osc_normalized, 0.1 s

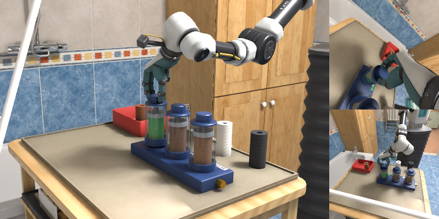R 498 -486 994, -1 0 -100, -46 -89 1, 33, tips 14 22 124, 25 69 125, 6 71 126, -10 42 56, -22 42 51. Base. Camera 1429 112 1244, -83 -50 -25, -52 85 0

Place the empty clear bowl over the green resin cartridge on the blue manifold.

[0.000, 0.000, 0.000, -0.001, -0.012, 0.111, 0.03, 0.001, -0.046, 0.001, -0.006, 0.048, 0.001, -0.005, 0.042, 0.001, 0.003, -0.003, 0.009, 0.000, 0.000, 0.000, 0.000, 0.000, 0.000]
